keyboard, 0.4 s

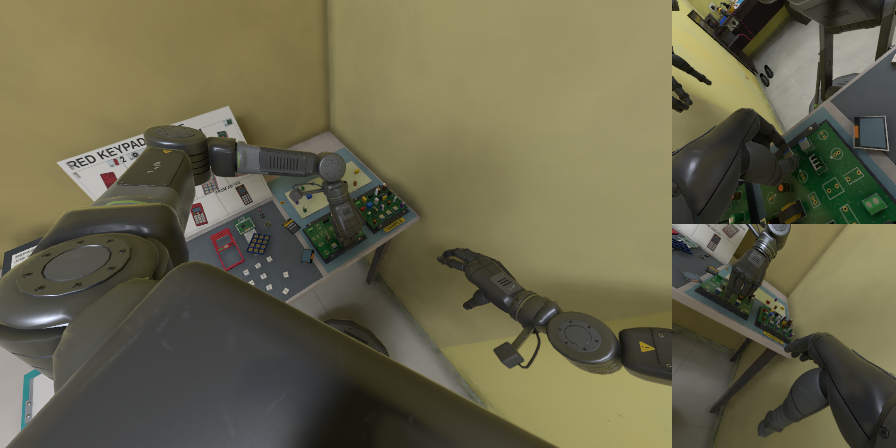R 278 519 167, -12 95 27, -37 -30 88, 96, tips 15 -12 123, 21 106 124, 4 106 125, -13 107 122, -28 104 102. L 17 585 317, -1 100 3, -50 -3 87, 1, tips 20 -36 124, 16 -59 125, 7 -45 62, -10 -43 56, -22 -42 51. Base. Head 26 57. Camera 1424, 0 85 53, 100 0 0

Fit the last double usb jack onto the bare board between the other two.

L> r3 x1
